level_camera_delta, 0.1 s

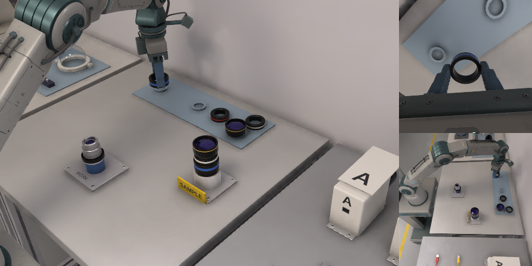R -141 606 1117, 0 100 0, 23 0 -97, 50. Camera 683, -3 58 82, 100 6 0

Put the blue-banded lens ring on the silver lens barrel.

R479470455499479501495
